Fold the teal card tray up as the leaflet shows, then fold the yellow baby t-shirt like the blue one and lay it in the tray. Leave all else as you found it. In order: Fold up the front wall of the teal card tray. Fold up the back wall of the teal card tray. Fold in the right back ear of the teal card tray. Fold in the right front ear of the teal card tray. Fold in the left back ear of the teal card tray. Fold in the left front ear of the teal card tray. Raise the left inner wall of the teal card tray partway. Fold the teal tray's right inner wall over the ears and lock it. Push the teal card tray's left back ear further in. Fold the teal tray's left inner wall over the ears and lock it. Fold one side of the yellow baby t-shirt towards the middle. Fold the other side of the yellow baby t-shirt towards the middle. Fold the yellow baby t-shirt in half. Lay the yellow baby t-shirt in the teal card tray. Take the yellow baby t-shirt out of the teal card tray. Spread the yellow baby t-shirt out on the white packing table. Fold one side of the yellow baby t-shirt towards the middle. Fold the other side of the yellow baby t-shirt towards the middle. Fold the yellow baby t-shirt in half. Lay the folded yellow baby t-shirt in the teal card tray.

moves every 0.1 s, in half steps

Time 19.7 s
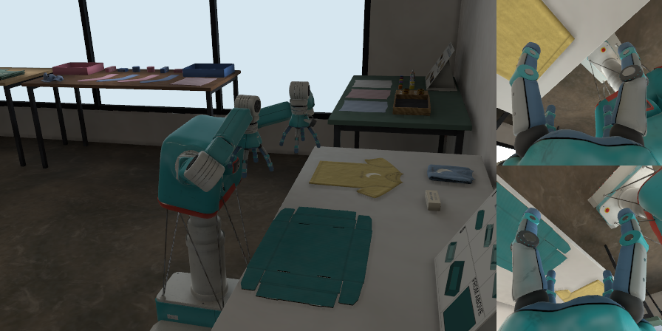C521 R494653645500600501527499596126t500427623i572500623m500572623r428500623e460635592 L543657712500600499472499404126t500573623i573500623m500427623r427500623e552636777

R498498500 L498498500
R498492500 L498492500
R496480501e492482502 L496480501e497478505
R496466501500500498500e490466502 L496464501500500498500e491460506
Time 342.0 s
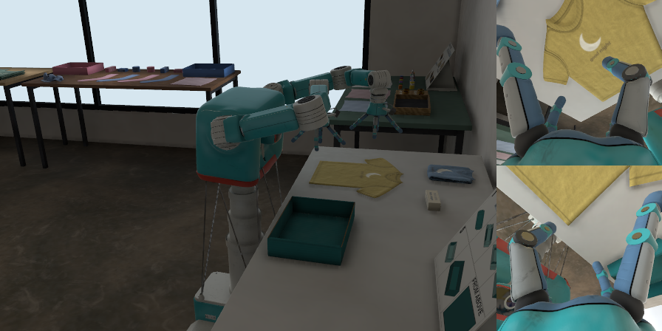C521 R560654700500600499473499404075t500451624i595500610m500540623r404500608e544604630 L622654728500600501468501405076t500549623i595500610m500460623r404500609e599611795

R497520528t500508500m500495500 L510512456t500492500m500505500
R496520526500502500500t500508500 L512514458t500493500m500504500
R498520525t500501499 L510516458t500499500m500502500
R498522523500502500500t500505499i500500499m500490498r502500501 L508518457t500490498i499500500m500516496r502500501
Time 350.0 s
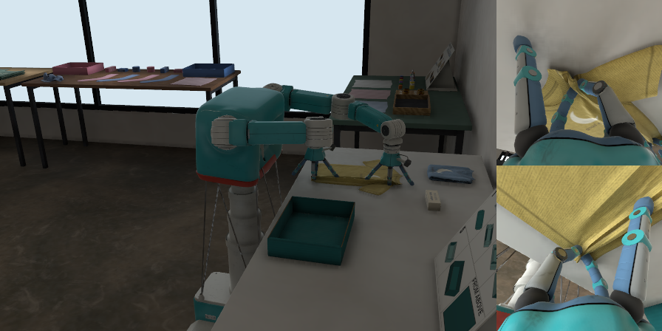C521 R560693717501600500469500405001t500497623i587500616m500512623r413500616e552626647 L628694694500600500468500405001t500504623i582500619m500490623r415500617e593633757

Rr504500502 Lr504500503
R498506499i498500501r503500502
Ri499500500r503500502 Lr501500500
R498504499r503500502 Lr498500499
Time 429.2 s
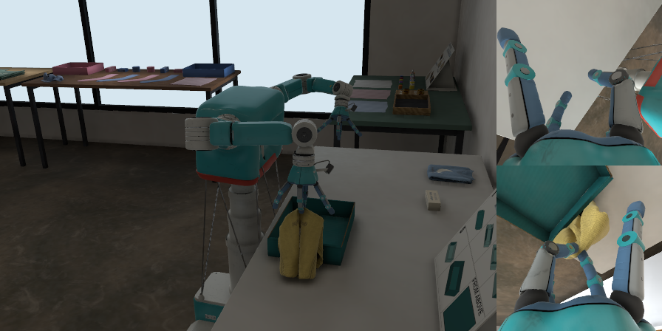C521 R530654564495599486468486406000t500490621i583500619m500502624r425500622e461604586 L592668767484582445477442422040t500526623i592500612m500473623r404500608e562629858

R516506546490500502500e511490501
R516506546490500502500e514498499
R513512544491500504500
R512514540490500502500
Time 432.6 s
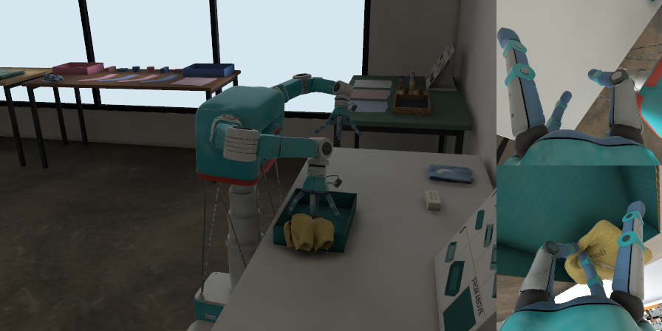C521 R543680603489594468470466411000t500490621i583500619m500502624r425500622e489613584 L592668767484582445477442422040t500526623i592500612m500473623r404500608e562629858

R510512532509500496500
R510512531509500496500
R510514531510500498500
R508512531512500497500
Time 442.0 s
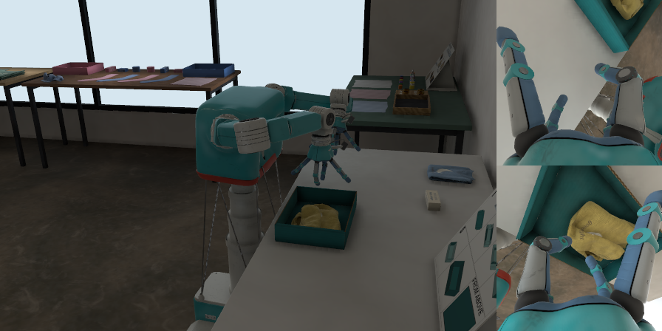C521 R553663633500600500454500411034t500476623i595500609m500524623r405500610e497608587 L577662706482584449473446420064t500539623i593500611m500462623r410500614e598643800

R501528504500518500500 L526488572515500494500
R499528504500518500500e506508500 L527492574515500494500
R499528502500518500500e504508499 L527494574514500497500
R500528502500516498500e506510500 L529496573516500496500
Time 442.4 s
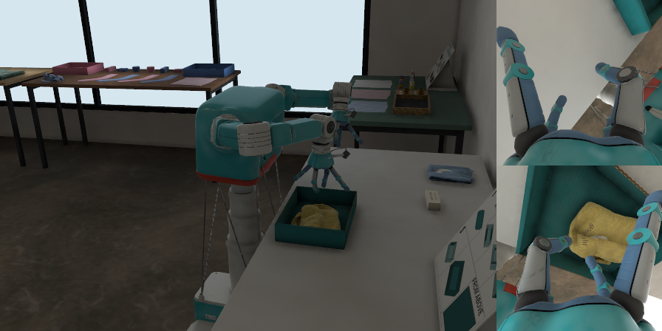C521 R553669634500600500443500418034t500476623i595500609m500524623r405500610e498610587 L582660720486589457472454416065t500539623i593500611m500461623r410500614e596638812

R500530502500516498500e506512500 L532498570515500494500
R499532504500512500500 L534500568515500494500
R499536502500508500500 L536504569517500496500
R499538502 L539506566517500496500
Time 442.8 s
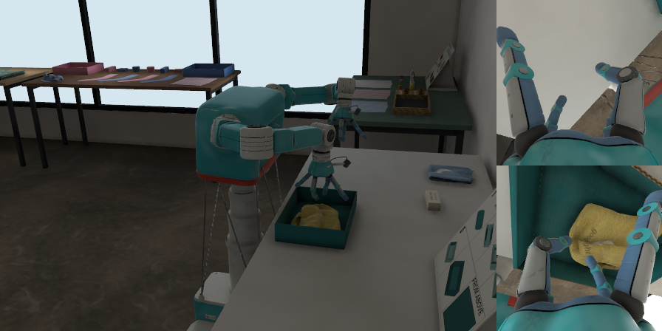C521 R553677634500600500435500424034t500476623i595500609m500524623r405500610e500613587 L590661737489594468470467411066t500539623i593500611m500460623r410500614e593634823

R499540502500502500500 L543508563515500494500
R499540502 L543510563515500494500
R499540502 L542512560515500494500
R499532502 L534510547513500495500
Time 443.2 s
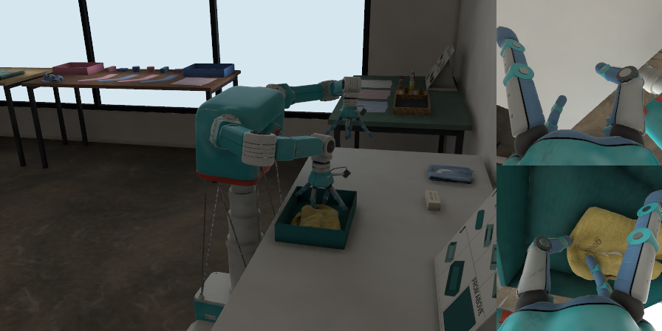C521 R553685635500600500434500425034t500476623i595500609m500524623r405500610e501618587 L599663750492597478469477408066t500539623i593500611m500460623r410500614e589632830

R498522500 L527508532510500498500
R498512500 L513504519
R498502500
hold
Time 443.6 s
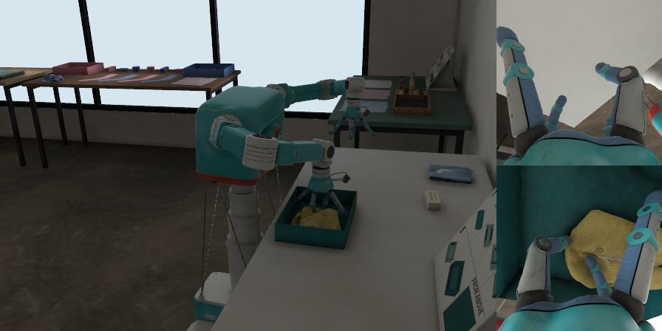C521 R553690635500600500434500425034t500476623i595500609m500524623r405500610e502620587 L604665756494598484469482407066t500539623i593500611m500460623r410500614e588631832

Rm500499500
hold
R498500500
R498502500
R498504500
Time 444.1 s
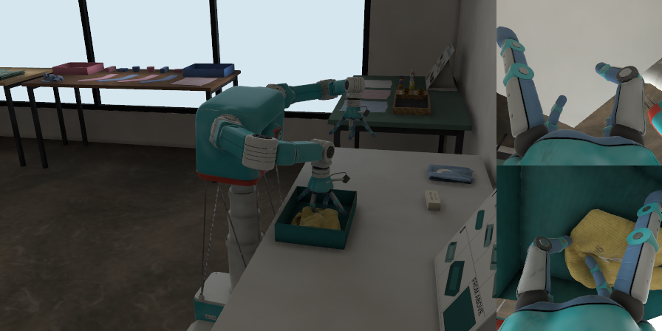C521 R553690635500600500434500425033t500476623i595500609m500523623r405500610e502620587 L603665756494598484469482407066t500539623i593500611m500460623r410500614e588631832

R500504500
R500504500
R499502502m500501500
hold
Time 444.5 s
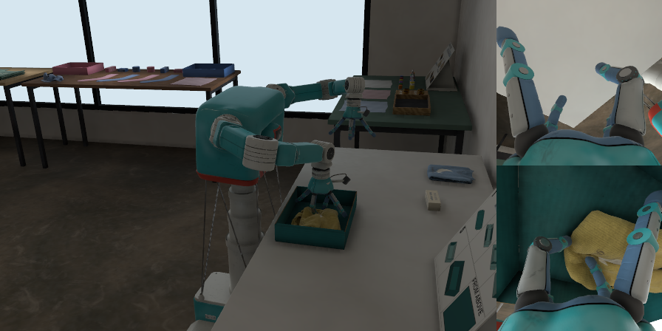C521 R553691635500600500434500425033t500476623i595500609m500523623r405500610e502621587 L603665756494598484469482407066t500539623i593500611m500460623r410500614e588631832

R498500500
R498502500
Rm500500501
R498502500
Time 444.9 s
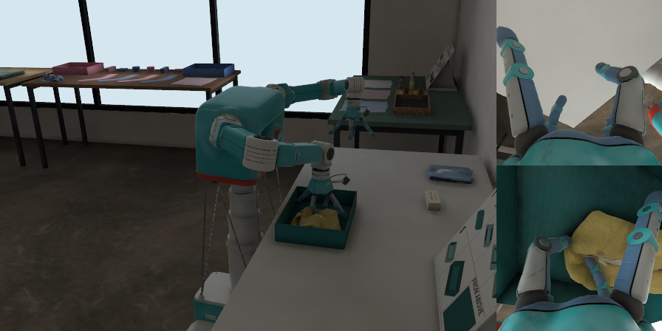C521 R553692635500600500434500425033t500476623i595500609m500523623r405500610e502621587 L603665756494598483469482407066t500539623i593500611m500460623r410500614e588631832

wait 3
Rt500506500m500496501
hold
Rt500506500m500495500
R500504502t500506500m500494500
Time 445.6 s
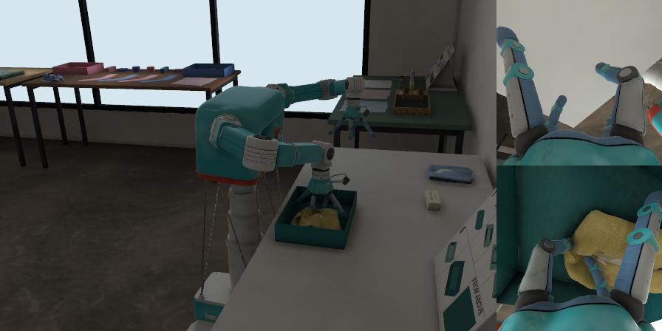C521 R553692635500600499434499425025t500482624i595500609m500520623r405500610e502621587 L603665756494598483469482407066t500539623i593500611m500460623r410500614e588631832

Rt500506500m500494500
R500502500t500506500m500499500
Rt500506499m500501500
Rt500506499
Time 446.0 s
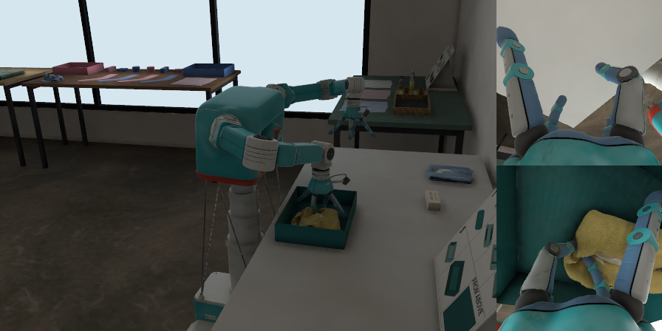C521 R553692635499600500434499425015t500489624i595500609m500518623r405500610e502621587 L603665756494598483469482407066t500539623i593500611m500460623r410500614e588631832

Rt500506499
R498502500t500505500
Rt500505500
Rt500505500
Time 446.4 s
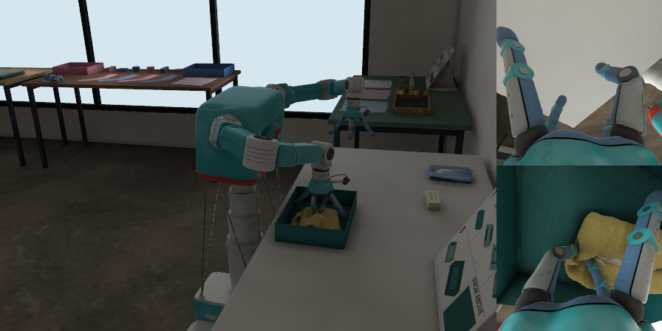C521 R553692635500600500434499425010t500495624i595500609m500518623r405500610e502621587 L603665756494598483469482407066t500539623i593500611m500460623r410500614e588631832

Rt500506500
R498504500t500504499m500499500
Rt500510493i499500500m500487494r501500500
R498502500t500517487i497500502m500475487r503500502
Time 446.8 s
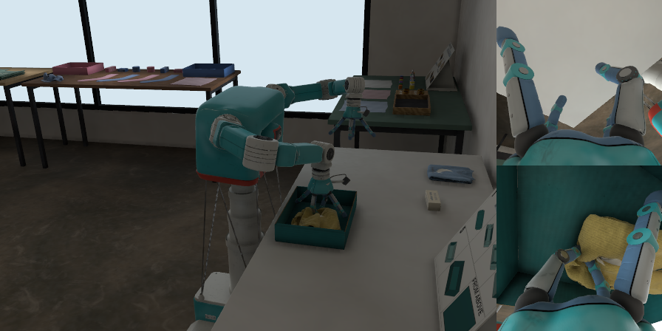C521 R553692635500600500434500425006t500498624i595500609m500518622r405500610e502621587 L603665756494598483469482407066t500539623i593500611m500460623r410500614e588631832

Rt500520483i495500504m500470481r505500504
R500502500i495500504m500473482r505500504
Ri496500503r503500503
Rr502500502
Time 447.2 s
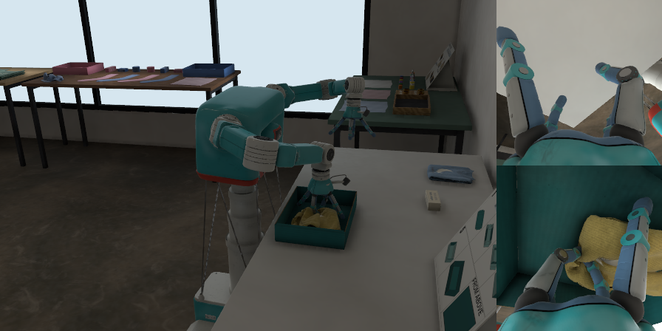C521 R553693635500600500434500425000t500500622i587500616m500514621r413500616e502621587 L603665756494598483469482407066t500539623i593500611m500460623r410500614e588631832

R498502500i498500501m500474483r502500501
hold
hold
R500504500i502500499
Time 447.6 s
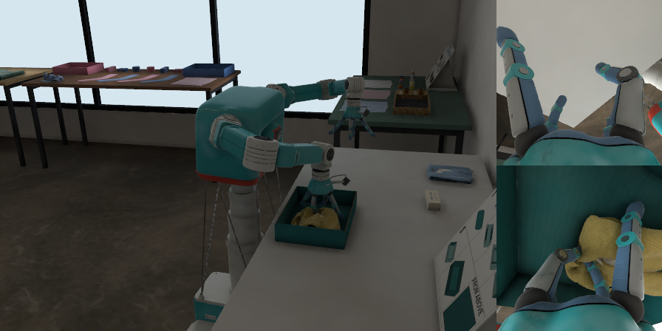C521 R553693635500600500434500425000t500500622i582500620m500514621r418500620e502621587 L603665756494598483469482407066t500539623i593500611m500460623r410500614e588631832

Rr497500498
R498502499t500519485
hold
hold
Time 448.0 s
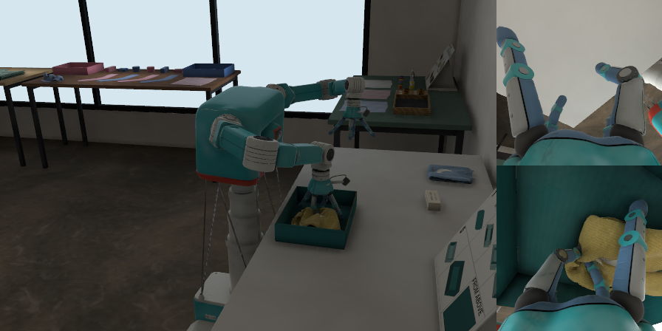C521 R553693635500600500434500425000t500500622i585500618m500514621r418500619e502621587 L603665756494598483469482407066t500539623i593500611m500460623r410500614e588631832

hold
hold
R498504500
hold
hold
hold
hold
R500502500
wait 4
R497488495
R495470489
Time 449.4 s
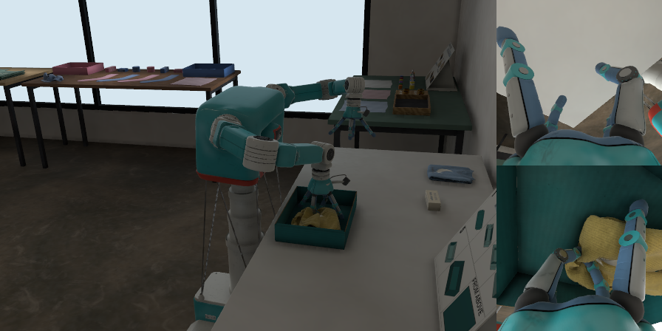C521 R553692635499600500434499425000t500500622i585500618m500514621r418500619e502621587 L603665756494598483469482407066t500539623i593500611m500460623r410500614e588631832

R496450484
R494432483
R494424483500498500500
R494424483500496500500
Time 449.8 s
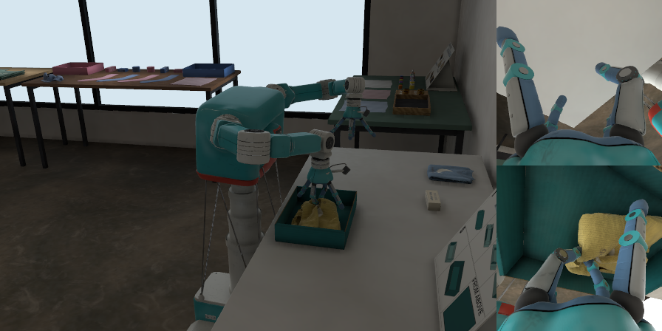C521 R552679631500600500434500425000t500500622i585500618m500514621r418500619e497615586 L603665756494598484469482407066t500539623i593500611m500460623r410500614e588631832

R496424484500494500500
R497424486500492500500
R497424488500492500500
R498424492500492500500e487464505
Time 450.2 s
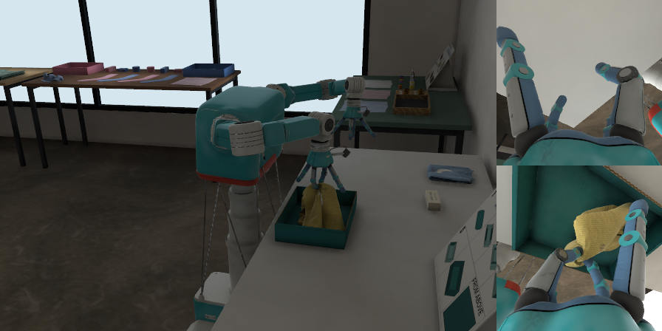C521 R551665628500600500438500421000t500500622i585500618m500514621r417500619e492608586 L603665756494598484469482407066t500539623i593500611m500460623r410500614e588631832

R500424498500488500500e496468507
R501424504498486500500
R507426511498484500500
R511428518500482500500
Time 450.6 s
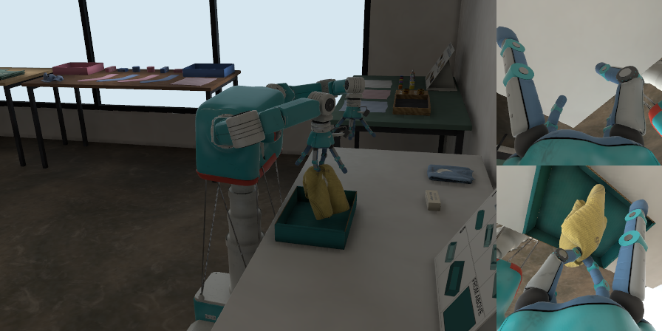C521 R552649628500600500445500416000t500500622i585500618m500514621r417500619e493602588 L603665756494598484469482407066t500539623i593500611m500460623r410500614e588631832

R516434529500478500500
R517444535500476500500
R519464536500474498500
R521484536499472494500
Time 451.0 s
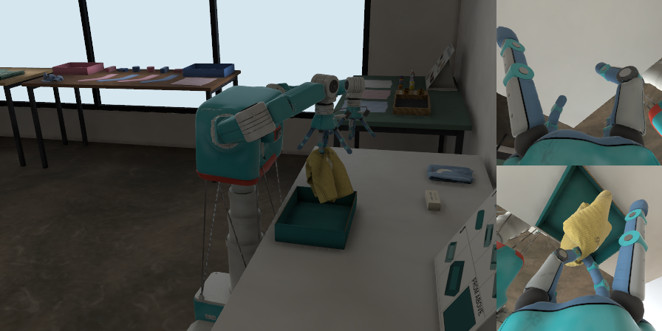C521 R556636636501600500463500407000t500500622i585500618m500514621r417500619e500599591 L603665756494598484469482407066t500539623i593500611m500460623r410500614e588631832

R524492537498470492500
R529492542498470492500
R534492545498470492500e543492524
R537494548496470493500
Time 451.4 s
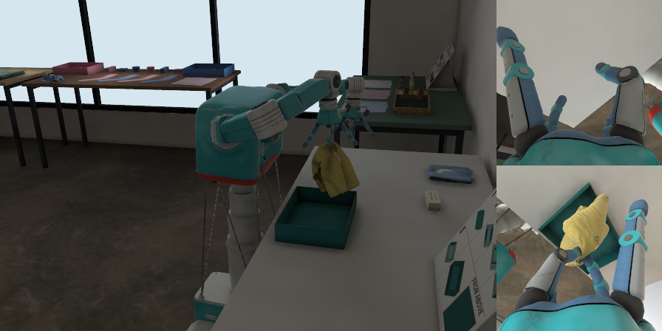C521 R562635644506600499484500401000t500500622i585500618m500513621r417500619e509598595 L603665756494598484469482407066t500539623i593500611m500460623r410500614e588631832

R539494550498470492500
R542494553498470492500
R544494553498470492500
R544494553498470492500
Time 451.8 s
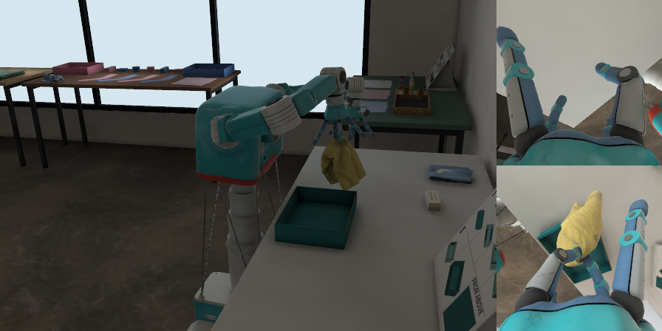C521 R572634655512599499507498400000t500500622i585500618m500513620r417500619e519598602 L603665756494598484469482407066t500539623i593500611m500460623r410500614e588631832

R544496551498472492500
R543496549498472492500
R543498549496470493500
R543498549496470493500
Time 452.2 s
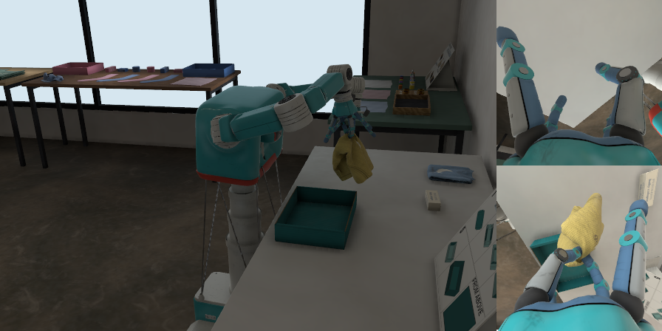C521 R582634666517599500528496404000t500500622i585500618m500513620r417500619e529598611 L603665756494598484469482407066t500539623i593500611m500460623r410500614e588631832

R546500550496470493500
R548504552494472491500
R550508551494472491500
R552510551494472491500
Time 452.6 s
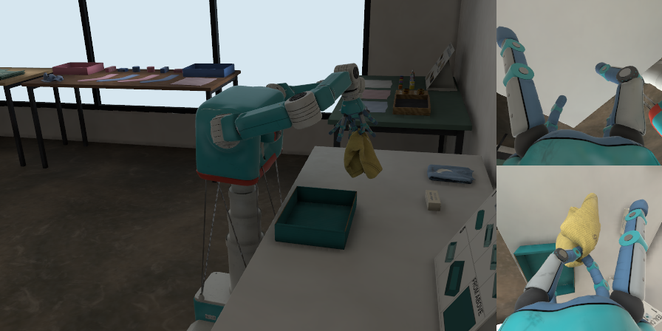C521 R592635677522598501548490413000t500500622i585500618m500513620r417500619e537599621 L603665756494598484469482407066t500539623i593500611m500460623r410500614e588631832

R551514549494472491500
R551518547494472491500
R551520547494472491500
R550518543494474491500
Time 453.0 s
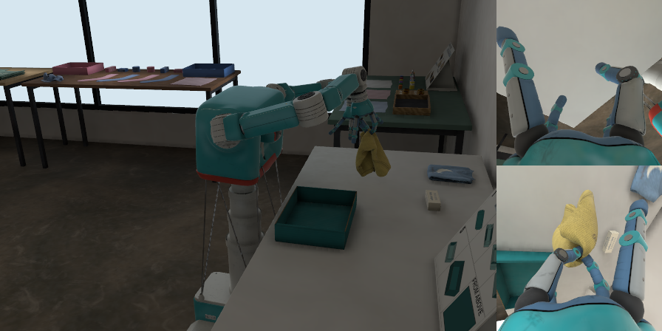C521 R604640688527596501564483425000t500500622i585500618m500513620r417500619e544602632 L603665756494598484469482407066t500539623i593500611m500460623r410500614e588631832

R542514535494478491500
R529510526496484493500
R514504513499492496500
hold
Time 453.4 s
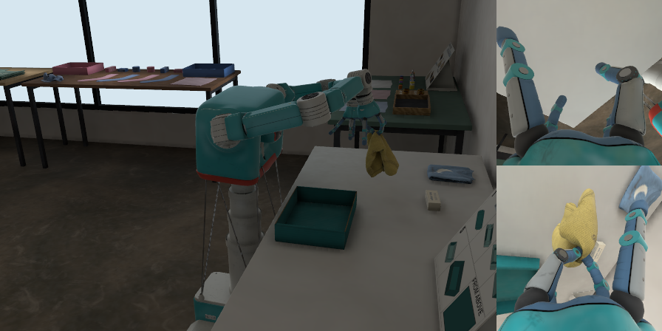C521 R611642693531595502571478434000t500500622i585500618m500513620r417500619e547604639 L603665756494598484469482407066t500539623i593500611m500460623r410500614e588631832

hold
hold
hold
hold
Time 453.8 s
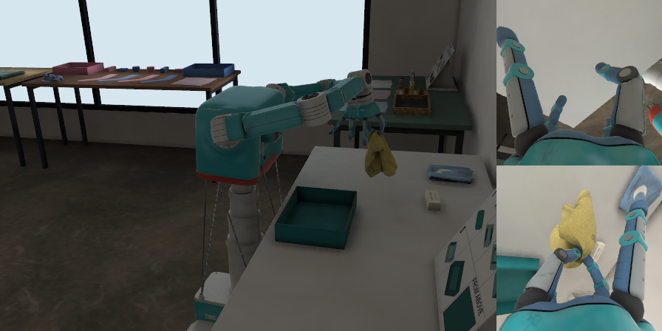C521 R611642693531595502572478434000t500500622i585500618m500513620r417500619e547604639 L603665756494598484469482407066t500539623i593500611m500460623r410500614e588631832

hold
hold
hold
hold
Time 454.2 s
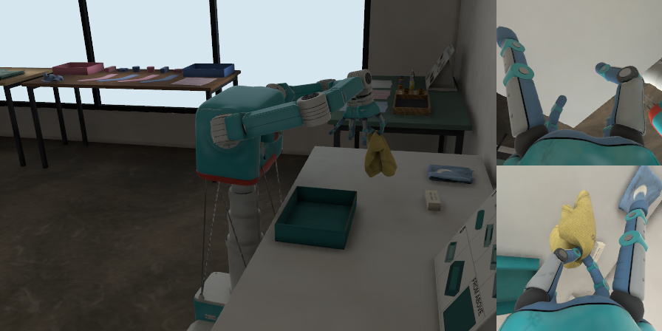C521 R611643693531595502571478434000t500500622i585500618m500513620r417500619e547604639 L603665756494598484469482407066t500539623i593500611m500460623r410500614e588631832

hold
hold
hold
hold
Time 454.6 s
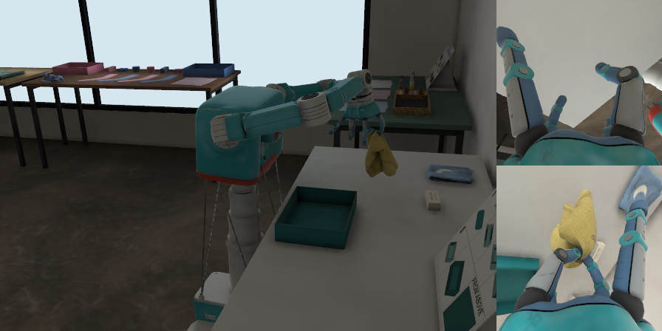C521 R611643693531595502571478434000t500500622i585500618m500513620r417500619e547604639 L603665756494598484469482407066t500539623i593500611m500460623r410500614e588631832

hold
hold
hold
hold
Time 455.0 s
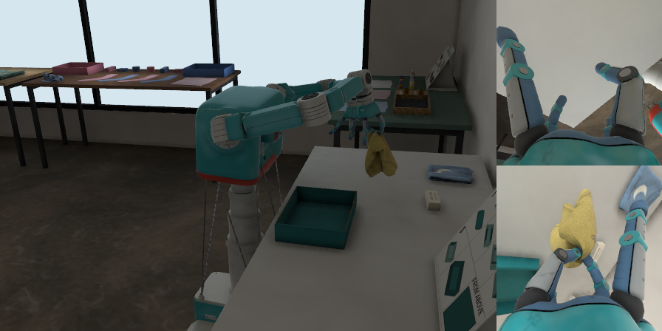C521 R611642693531595502571478434000t500500622i585500618m500513620r417500619e547604639 L603665756494598484469482407066t500539623i593500611m500460623r410500614e588631832

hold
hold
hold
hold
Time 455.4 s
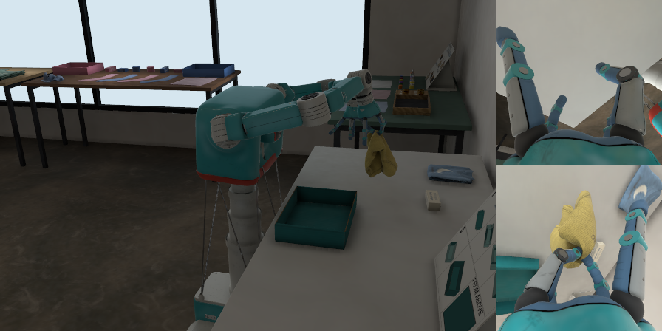C521 R611642693531595502571478434000t500500622i585500618m500513620r417500619e547604639 L603665756494598484469482407066t500539623i593500611m500460623r410500614e588631832

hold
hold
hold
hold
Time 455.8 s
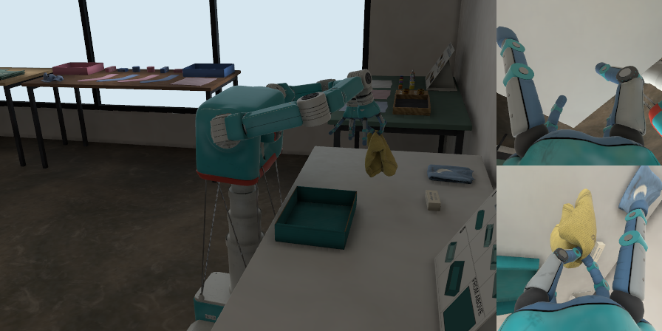C521 R611642693531595502571478434000t500500622i585500618m500513620r417500619e547604639 L603665756494598484469482407066t500539623i593500611m500460623r410500614e588631832

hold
R489502505499498502500
R477508508497496503500
R468516510497494505500
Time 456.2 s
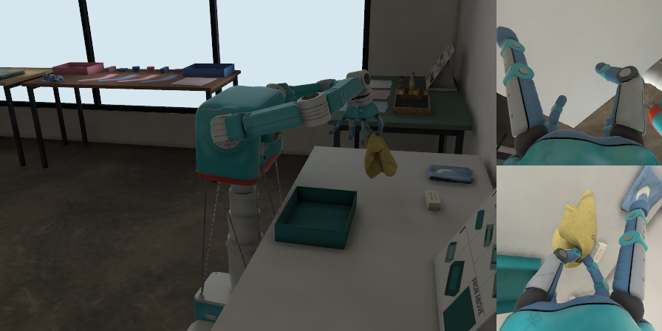C521 R610643694530595502572479434000t500500622i585500618m500513620r417500619e547604639 L603665756494598484469482407066t500539623i593500611m500460623r410500614e588631832

R460522512495492505500
R458528513496492507500
R458530513496492507500
R460532512498494507500
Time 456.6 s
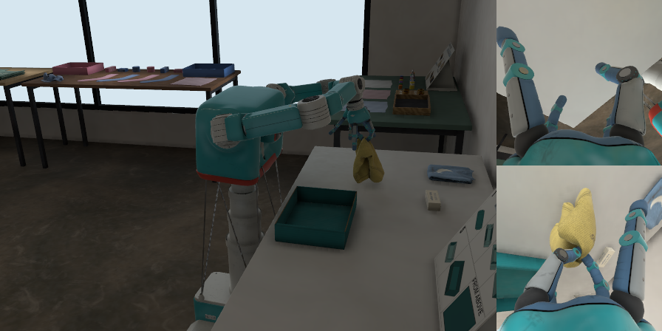C521 R601650696525597500577480440000t500500622i585500618m500513620r417500619e547606637 L603665756494598483469482407066t500539623i593500611m500460623r410500614e588631832

R464534511498496507500
R468538510498496507500
R469540510
R469542510499498504500e501514496
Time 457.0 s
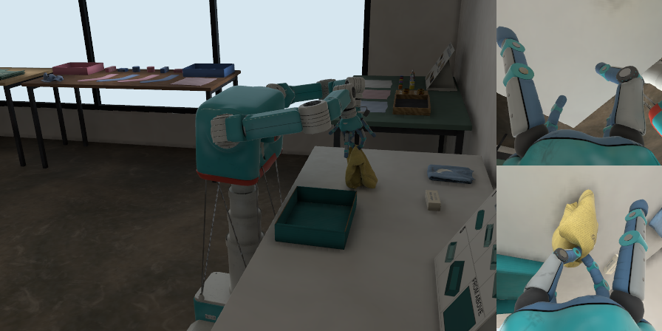C521 R594659698521598499579482442000t500500622i585500618m500513620r417500619e547610636 L603665756494598483469482407066t500539623i593500611m500460623r410500614e588631832

R469542510500498506500
R469540510500496506500
R469538510499496504500
R469538510499498504500
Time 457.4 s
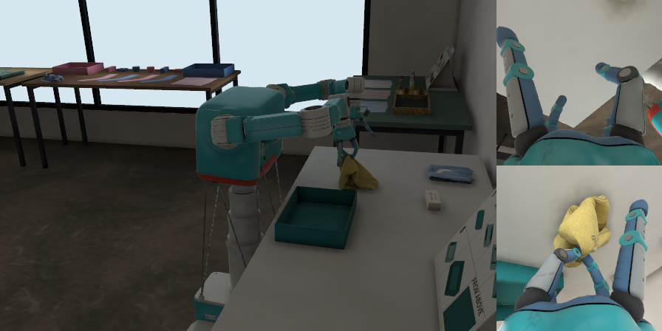C521 R588667700518598499581485444000t500500622i585500618m500513620r417500619e548613635 L603665756494598484469482407066t500539623i593500611m500460623r410500614e588631832

R468538510497500505500
R466538511497500505500
R466536511499500504500
R463536509500500506500
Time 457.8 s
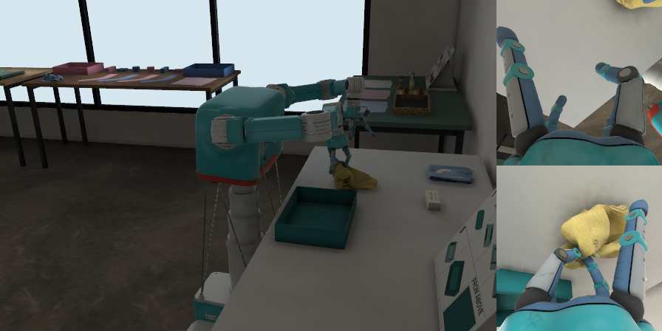C521 R581677702514599497582487444000t500500622i585500618m500513620r417500619e549618636 L603665756494598484469482407066t500539623i593500611m500460623r410500614e588631832

R462534512500500506500
R460530512501500506500
R460526512501500506500
R465520509501500504500
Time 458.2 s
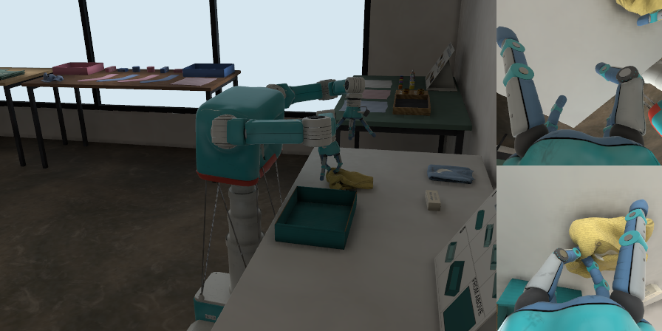C521 R573684705510600497582491444000t500500622i585500618m500513620r417500619e549622636 L603665756494598484469482407066t500539623i593500611m500460623r410500614e588631832

R473512509500500502500
R485506506500500502500
R494500501
hold
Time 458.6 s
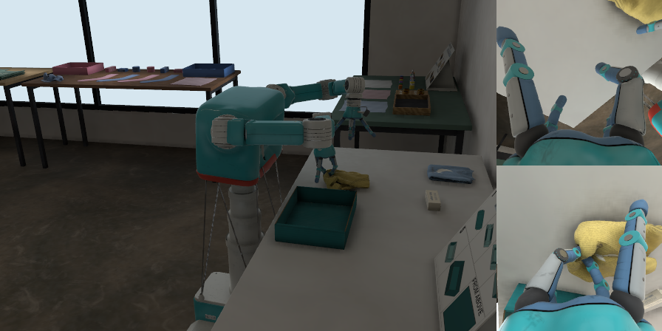C521 R569686706508600498582492444000t500500622i585500618m500513620r417500619e549623637 L603665756494598484469482407066t500539623i593500611m500460623r410500614e588631832

hold
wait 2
R498482500500504502500t500518486m500476484r498500498 L500498498502496500500
R496462501501510506500t500505494i503500497m500487492r496500497 L503498495504490499500
R496446501504516509500t500481501i504500497m500508501r490500493 L504496493504486499500
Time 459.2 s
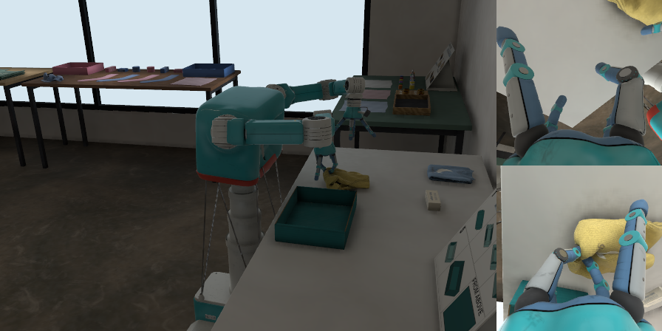C521 R569683706506600498580494441000t500499622i585500618m500513620r418500619e549622636 L604665755495599485472484405066t500539623i593500611m500460623r410500614e589631831

R498440500505522513500t500468502i509500493m500522503r490500493 L506498492506482499500
R503454497502528510500t500469501m500527503 L508498490506480499500
R510474491501530504500t500479500m500519502r497500497 L508498490506480499500
R517484485500532500500m500508501r497500497 L508500490506482499500
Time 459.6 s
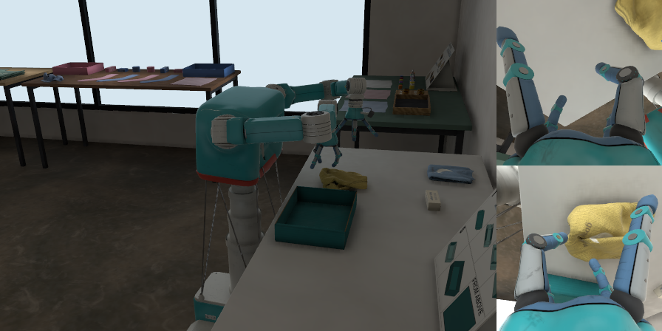C521 R570674705500600500568500427055t500467623i591500613m500535623r409500613e549618635 L606665753497599488486488402066t500539623i593500611m500460623r410500614e591631828

R522484480500532498500t500497500m500502500r495500495 L507500488506482499500
R529486476500530498500i503500497 L507500488506480500500
R534488473500530500500i503500497 L507500488506480500500
R536490470500532500500 L507500486506480499500
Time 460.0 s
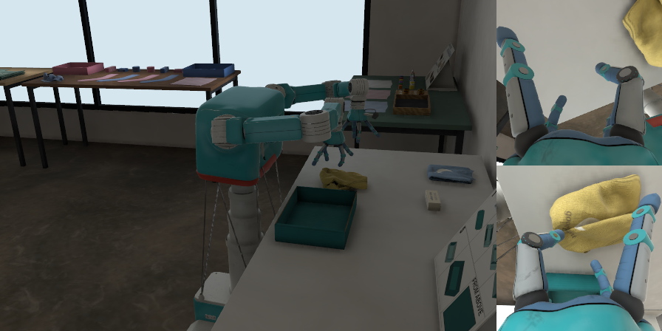C521 R575671701500600500552500414060t500463623i592500612m500536623r405500609e547616633 L607666751498600492498492400066t500539623i593500611m500460623r410500614e593631823

R536492470500532500500r499500500 L507500486506482499500
R536494472500532500500 L507502486506482499500e509492477
R535496475500532500500 L507502488508480498500e508482482
R535496477500530498500 L507502486506480500500e508476482
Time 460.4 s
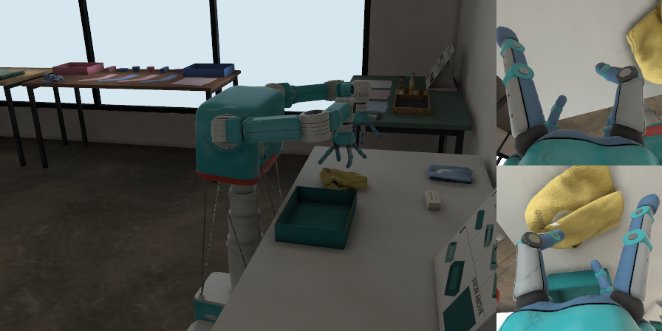C521 R584670694500600501527501404060t500463623i591500613m500536623r403500608e547616631 L610667748500600497515497401066t500539623i593500611m500460623r410500614e595629819

R536500479498530499500 L507504486506480500500
R538500478498532500500 L509504485504480499500
R536504481500532500500 L510508483502480500500
R536506481500532498500 L510512481500480500500
